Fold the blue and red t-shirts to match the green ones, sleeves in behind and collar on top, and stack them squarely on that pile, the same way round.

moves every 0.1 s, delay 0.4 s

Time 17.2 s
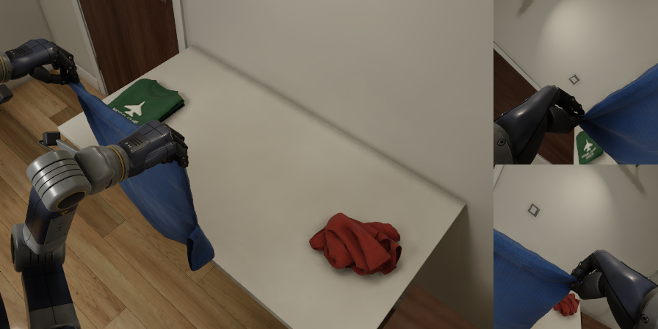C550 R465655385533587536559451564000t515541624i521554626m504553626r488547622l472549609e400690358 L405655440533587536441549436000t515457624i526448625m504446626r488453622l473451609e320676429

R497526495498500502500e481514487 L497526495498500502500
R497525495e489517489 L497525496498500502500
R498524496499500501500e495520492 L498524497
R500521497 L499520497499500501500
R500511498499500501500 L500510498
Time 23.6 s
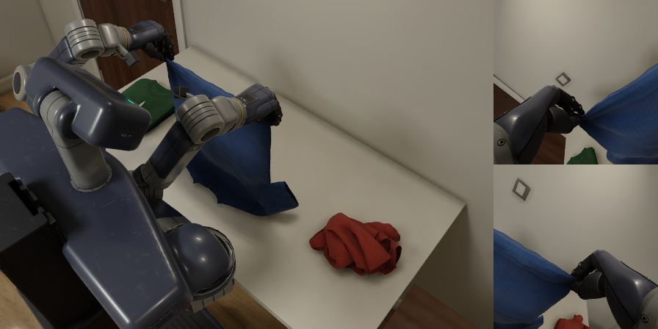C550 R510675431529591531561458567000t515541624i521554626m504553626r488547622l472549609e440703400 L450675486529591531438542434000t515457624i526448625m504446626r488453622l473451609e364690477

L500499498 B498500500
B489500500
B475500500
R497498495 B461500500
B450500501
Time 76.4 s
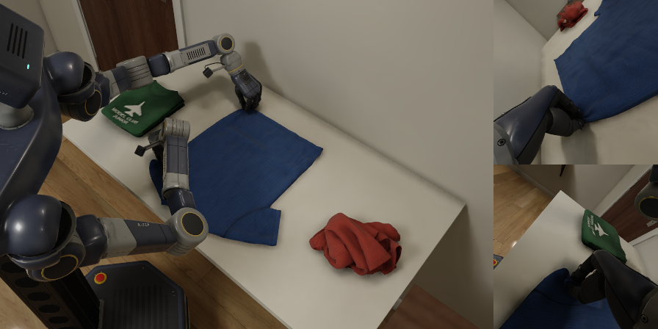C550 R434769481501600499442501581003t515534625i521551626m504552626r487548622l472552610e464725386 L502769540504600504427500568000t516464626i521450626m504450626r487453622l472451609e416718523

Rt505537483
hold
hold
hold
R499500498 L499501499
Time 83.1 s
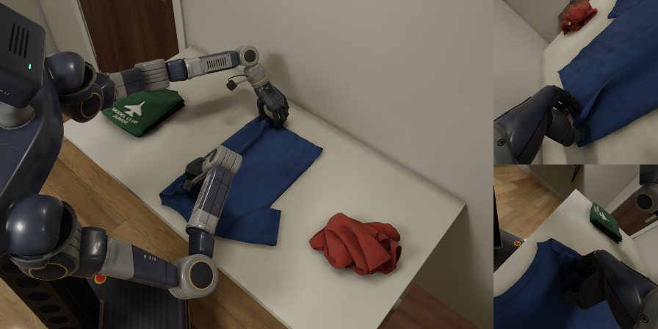C550 R466767450501600499434502575037t515521625i521573625m504573625r487573622l472575609e470728359 L522768522503600504427500568037t515479624i521427626m504427625r487427622l472425609e430716518

R508499491 L507498492
R509499490 L507499491
R509500490 L508499491
R509500490 L508498491
R509499490 L508498491
R508499491 L506499492
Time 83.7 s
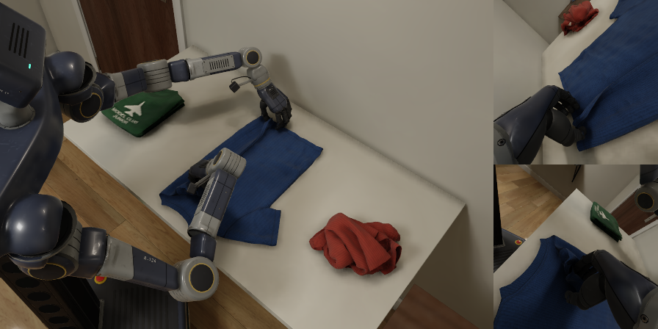C550 R470767447501600499434502575037t515521625i521573625m504573625r487573622l472575609e470727357 L524768520503600504427500568037t515479624i521427626m504427625r487427622l472425609e432715517

R506499493 L505498493
R505498494 L504497494501500499500
R504496494 L503496494501500498500
R504494494 L502494495501500498500
R504491495 L502491496
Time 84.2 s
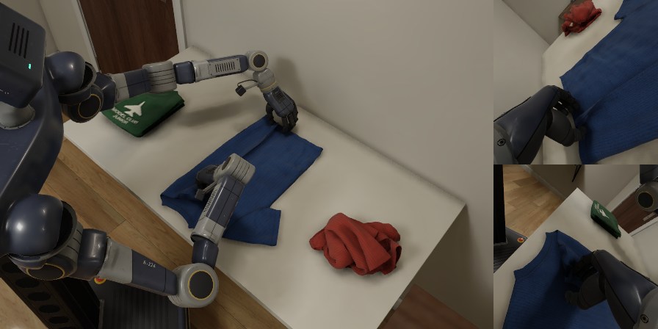C550 R475767442501600499434501575037t515521625i521573625m504573625r487573622l472575609e470727354 L529768516503600504427500568037t515479624i521427626m504427625r487427622l472425609e436714514

R503489495 L502489495502500499500
R503487496 L502488495502499499500
R503485496 L502486496502499499500
R502483496e506490498 L501484497501500498500
R501483497 L501484497501500498500
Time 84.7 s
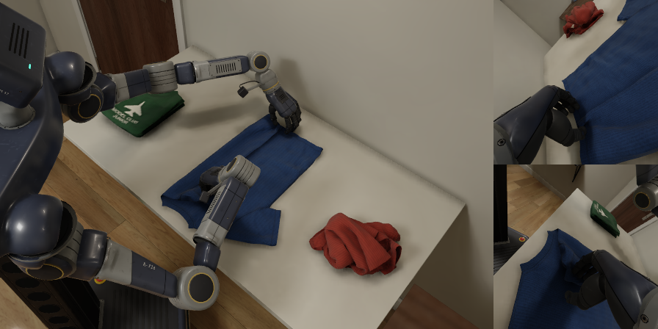C550 R478765440501600499434502575037t515521625i521573625m504573625r487573622l472575609e471726352 L531765513505600505427500568037t515479624i521427626m504427625r487427622l472425609e437714514

R501483497 L501484497501500499500e501491503
R500484498 L500485497501500499500
R500485498 L499487498501500499500
R499487499 L499488499
R499490499 L499490499501500500500
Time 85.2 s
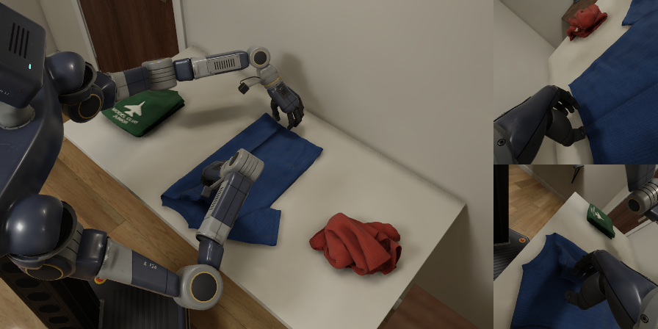C550 R480757438501600499434502575037t515521625i521573625m504573625r487573622l472575609e473722351 L533758512508599508426500568037t515479624i521427626m504427625r487427622l472425609e436712516

R500494499
L499498499
hold
hold
R505500494500501500500t500499500i500501501m500502500r500502500l500502500 L504499495500500499500i500502499m500499500r500502500l500502500
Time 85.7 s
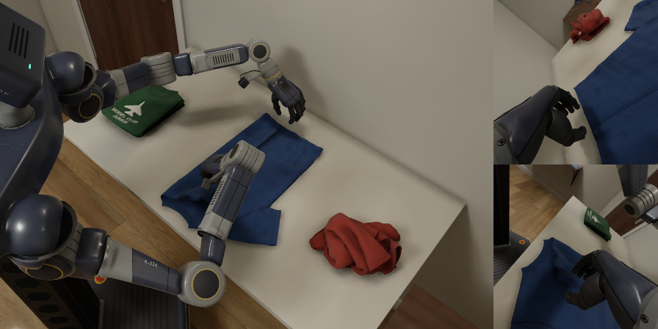C550 R480749438501600499434502575037t515521625i521573625m504573625r487573622l472575609e475719352 L533752511509599510426500568037t515479624i521427626m504427625r487427622l472425609e436709517

R511500490 L508499491t500496500i500504499m500501500
R516500487501502500500i500501500m500501500r500501500l500501500 L511499487501500499500t500498501i500502500m500502501
R520500485501503500500 L514499486t500495500i500502500m500501500
R522501482500503500500 L516500485501499499500t500501500i500499500m500501500
R524502482500503500500 L517501483501499499500t500501500i500499500
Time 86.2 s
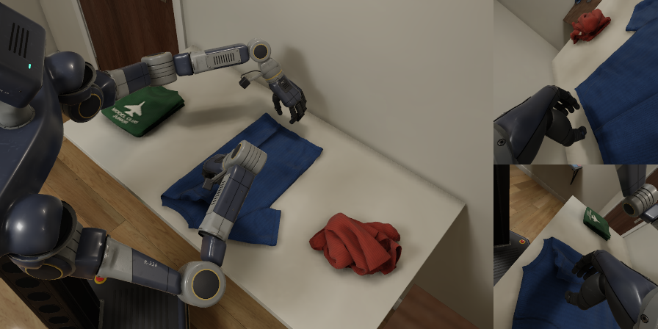C550 R482749436501600499434502575038t515521625i521574626m504573625r487574622l472576609e475719351 L535751510510599510426500568037t515479624i521428625m504427625r487428622l472426609e436709517

R524503482500503500500e502495492 L516502483502499499500
R522503482500503500500e502494492 L515502484
R521504483500503500500 L514503485501499499500
R520504484500503500500 L513503485
R519505485500503499500 L512504486501499499500
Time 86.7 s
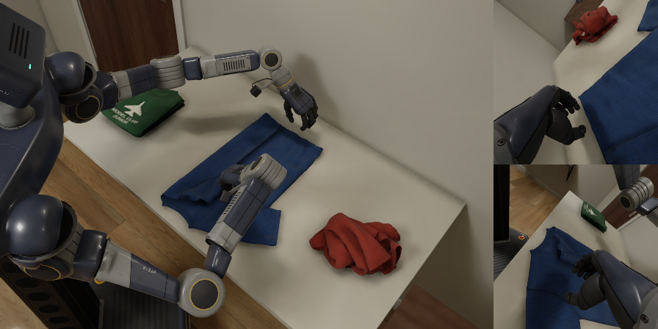C550 R494750428500600499439501579039t515520625i521574625m504574625r487575622l472577609e475718347 L544752503511599512426500567033t515477624i521429625m504429625r487429622l472427609e443708512

R517506486501503499500 L512505487
R516507487501504500500 L511505488501500499500
R516508487500504500500 L510505488502500498500
R514509488500503500500 L508507489
R513510489500502500500 L507509490
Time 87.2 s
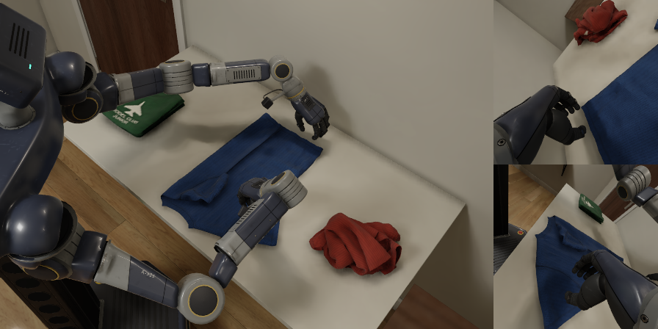C550 R506753419500600500443501582039t515520625i521574625m504574625r487575622l472577609e475717343 L552755495512598514424500565034t515477624i521429625m504429625r487429622l472427609e450706505

R510513491 L506511492
R508516493 L504512493
R505515495 L502512495
R503512496 L501510496
R501507498 L500506497
